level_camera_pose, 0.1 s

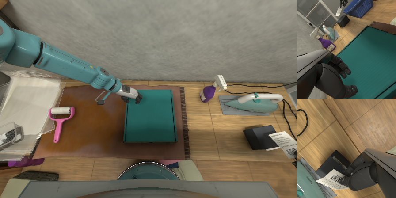R 654 569 -6, -15 27 95, 4 96 -26, 0, tips 14 43 123, 17 51 125, 6 44 63. L -88 576 253, 0 100 0, -100 0 0, 30, tips 15 -25 124, 21 -69 125, 4 -70 125. Base. Head 0 65. Camera 726, 0 91 42, 100 0 0
R664642248485527595504596474000t500500500i500500500m500500500 L478644313500600500400500500030t500500500i500500500m500500500 B500500500 E500500

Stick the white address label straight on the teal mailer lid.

R663642249484526595504596474000t506530484i506470483m500500499 L478644313500600500400500500029m500499500 E501500
